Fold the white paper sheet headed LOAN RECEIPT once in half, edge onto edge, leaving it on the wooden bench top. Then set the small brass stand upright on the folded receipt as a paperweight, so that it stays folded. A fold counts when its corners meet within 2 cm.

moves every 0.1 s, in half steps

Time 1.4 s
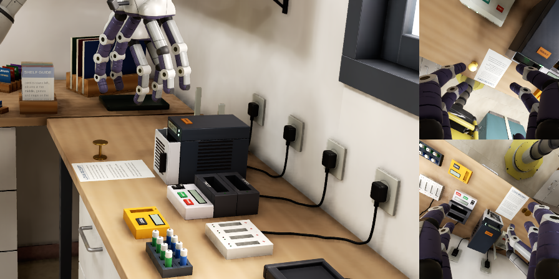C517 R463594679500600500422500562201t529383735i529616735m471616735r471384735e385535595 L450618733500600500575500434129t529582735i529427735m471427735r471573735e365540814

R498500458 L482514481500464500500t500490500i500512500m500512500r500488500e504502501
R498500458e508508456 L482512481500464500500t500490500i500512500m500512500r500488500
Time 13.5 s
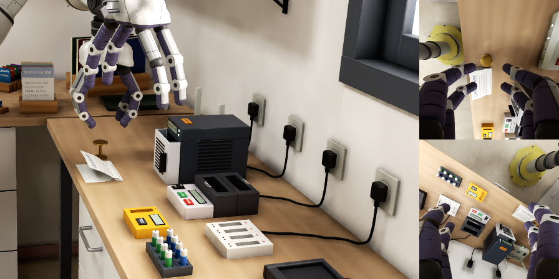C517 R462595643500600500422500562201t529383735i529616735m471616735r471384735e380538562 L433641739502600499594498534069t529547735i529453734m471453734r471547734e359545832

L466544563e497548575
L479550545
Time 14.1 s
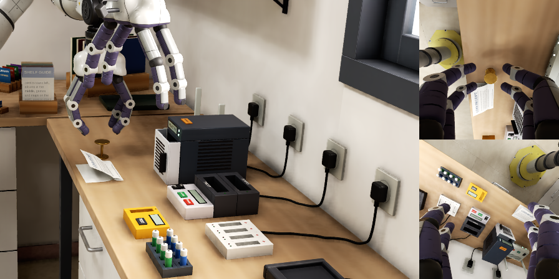C517 R462594643500600500422500562201t529383735i529616735m471616735r471384735e380538563 L427649749501600500594499534069t529547735i529453734m471453734r471547734e358552844

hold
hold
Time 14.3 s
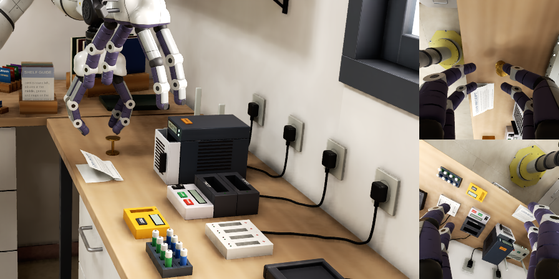C517 R462594643500600500422500562201t529383735i529616735m471616735r471384735e380538563 L427649749500600500594500534069t529547735i529453734m471453734r471547734e358552844

hold
L512502521
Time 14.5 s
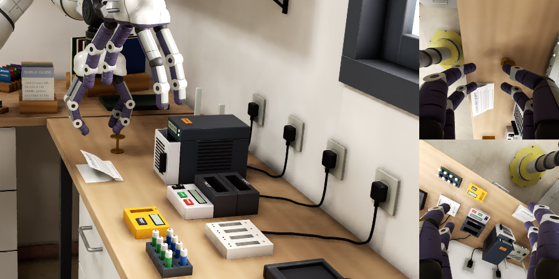C517 R462594643500600500422500562201t529383735i529616735m471616735r471384735e380538563 L427650749500600500594500534069t529547735i529453734m471453734r471547734e358552844

L525504543
L530506551
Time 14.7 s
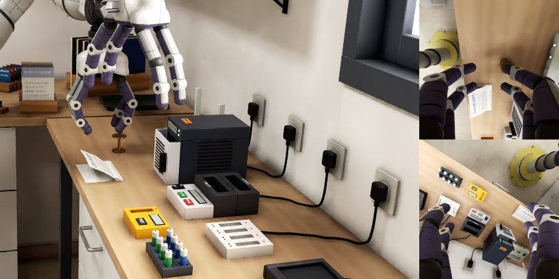C517 R462594643500600500422500562201t529383735i529616735m471616735r471384735e380538562 L430650753501600500594499534069t529547735i529453734m471453734r471547734e358554846

L526506544
L515504524
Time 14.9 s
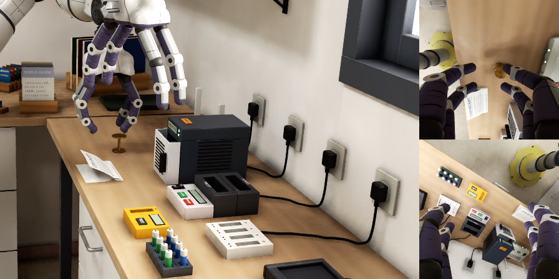C517 R462594643500600500422500562201t529383735i529616735m471616735r471384735e380538563 L433651758500600499594500534069t529547735i529453734m471453734r471547734e358556849

hold
L500500500503498500500
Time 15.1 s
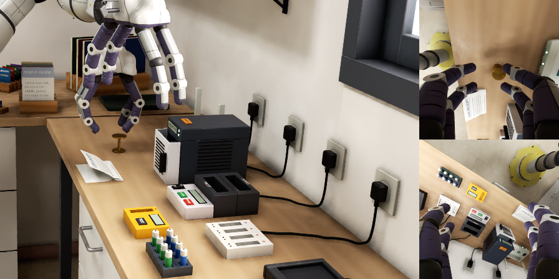C517 R462594643500600500422500562201t529383735i529616735m471616735r471384735e380538563 L433651759500600499594500534069t529547735i529453734m471453734r471547734e358557850

L500498497
hold
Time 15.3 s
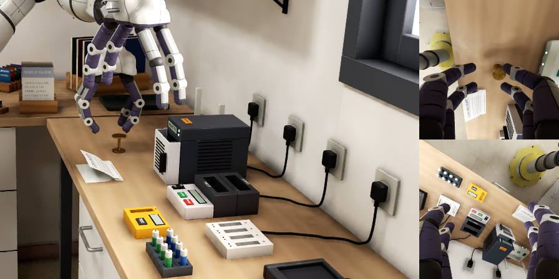C517 R462594643500600500422500562201t529383735i529616735m471616735r471384735e380538563 L433651759500600500594500535069t529547735i529453734m471453734r471547734e358556849

L501500501
L511500520
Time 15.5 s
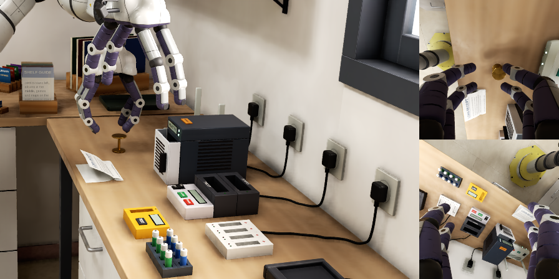C517 R462594643500600500422500562201t529383735i529616735m471616735r471384735e380538563 L434651759500600500594500535069t529547735i529453734m471453734r471547734e358556849

L521498536499502499500
L526498541
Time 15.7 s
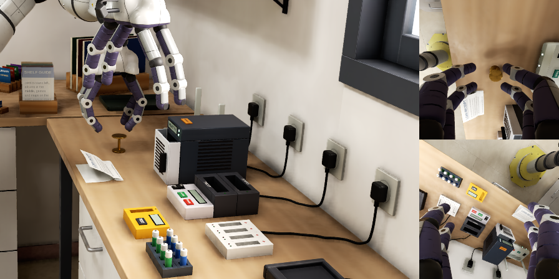C517 R462594643500600500422500562201t529383735i529616735m471616735r471384735e380538562 L436650763500600500594500535069t529547735i529453734m471453734r471547734e358558851

L522500534e496506510
L514500520e496498501
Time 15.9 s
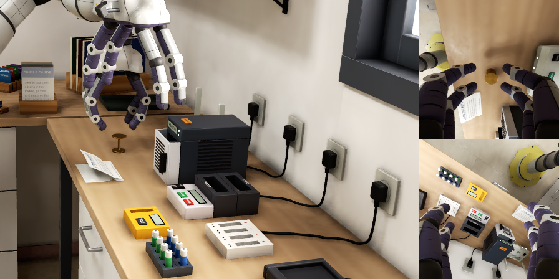C517 R462594643500600500422500562201t529383735i529616735m471616735r471384735e380538563 L438650767500600499594500534069t529547735i529453734m471453734r471547734e357559853

Le499496499
L500500500
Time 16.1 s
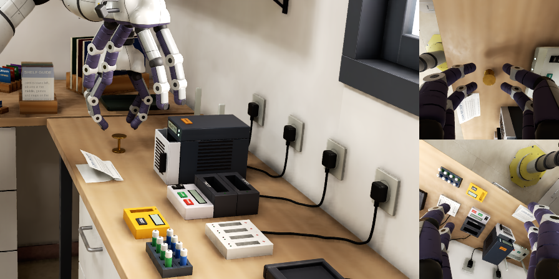C517 R462594643500600500422500562201t529383735i529616735m471616735r471384735e380538562 L439650768500600499594500534069t529547735i529453734m471453734r471547734e357559853

hold
L500504500
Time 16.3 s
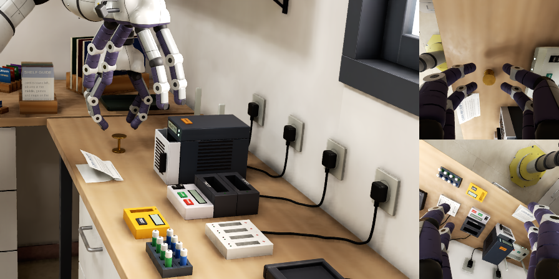C517 R462594643500600500422500562201t529383735i529616735m471616735r471384735e380538563 L439650767500600500594500534069t529547735i529453734m471453734r471547734e357559853

L500522500503500500500
L500540500
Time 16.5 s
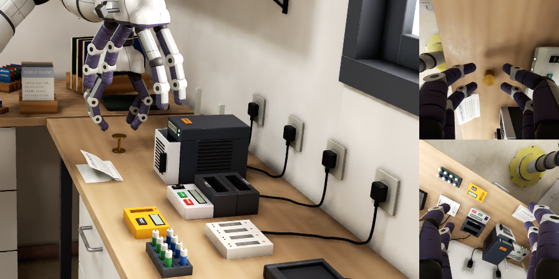C517 R462594643500600500422500562201t529383735i529616735m471616735r471384735e380538563 L439652768500600500594500534069t529547735i529453734m471453734r471547734e357559852

L500544500
L501534501
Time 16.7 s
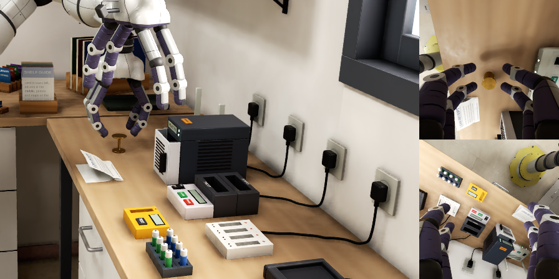C517 R462594643500600500422500562201t529383735i529616735m471616735r471384735e380538562 L439657767500600501594500534069t529547735i529453734m471453734r471547734e359560852

L500516500
hold
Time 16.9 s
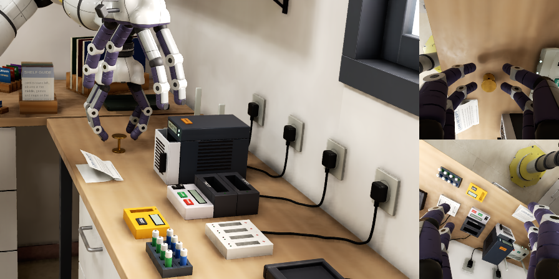C517 R462594643500600500422500562201t529383735i529616735m471616735r471384735e380538563 L439659768500600501594500534069t529547735i529453734m471453734r471547734e360561853

hold
hold
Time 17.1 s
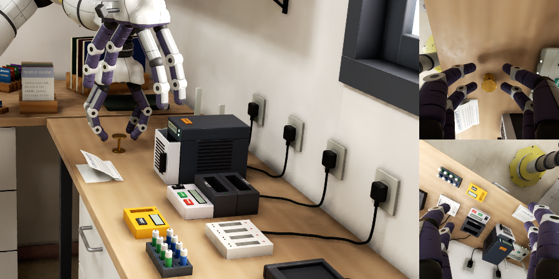C517 R462594643500600500422500562201t529383735i529616735m471616735r471384735e380538563 L439659767500600501594499534069t529547735i529453734m471453734r471547734e359561853

Lt500494500i500506500m500505500r500495500
Lt500488500i500512500m500511500r500489500
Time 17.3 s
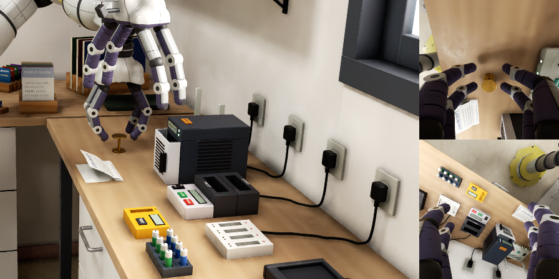C517 R462594643500600500422500562201t529383735i529616735m471616735r471384735e380538563 L439659767500600501594500534063t529544735i529455734m471455734r471545734e359561853

Lt500488500m500511500r500489500
Lt500488500i500512500m500511500r500489500
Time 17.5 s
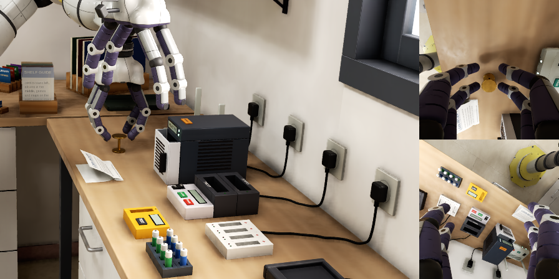C517 R462594643500600500422500562201t529383735i529616735m471616735r471384735e380538563 L439659767500600501594500534046t529535735i529463734m471463734r471537734e359561853

Lt500495500i500505500m500504500r500496500
Lt500495500i500505500m500504500r500496500
